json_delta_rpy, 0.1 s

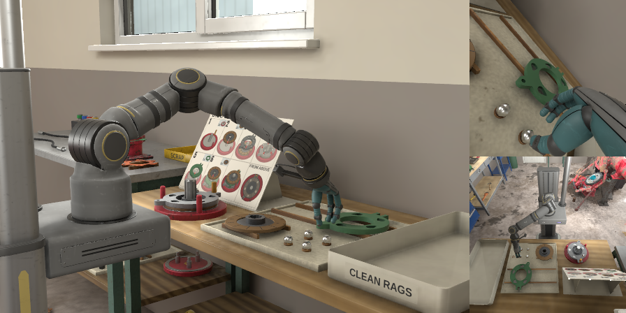R 526 -233 69, 1 0 -100, 100 5 1, 30, tips 12 18 104, 20 60 105, 5 60 105. Base. Camera -529 -1175 460, 63 76 -17, 77 -64 0

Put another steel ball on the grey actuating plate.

{"arm": {"position": {"x": 0.0, "y": -1.0, "z": -9.9}}}
